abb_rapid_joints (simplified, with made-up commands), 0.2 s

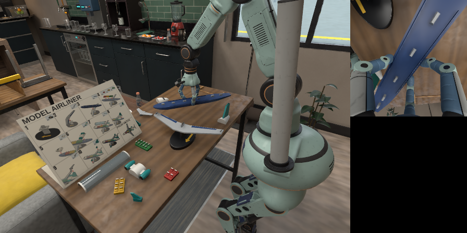R joints 4 13 120 2 38 37, 387 -27 117, 0 1 -100, 74 -67 -1, 56, tips 0 -44 147, 25 20 145, -25 20 145. Torso joints 261. Base. Camera -136 785 631, 52 -66 -54, -81 -59 -5
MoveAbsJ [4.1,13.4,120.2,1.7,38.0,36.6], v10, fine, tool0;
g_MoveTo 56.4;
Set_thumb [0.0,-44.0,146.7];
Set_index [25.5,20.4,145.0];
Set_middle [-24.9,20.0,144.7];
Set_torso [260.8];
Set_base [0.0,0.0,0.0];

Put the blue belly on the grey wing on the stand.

MoveAbsJ [-3.7,10.8,122.1,0.4,39.2,31.4], v300, fine, tool0;
g_MoveTo 41.8;
Set_thumb [0.0,-27.0,143.5];
Set_index [17.7,10.4,141.7];
Set_middle [-17.3,9.7,141.4];
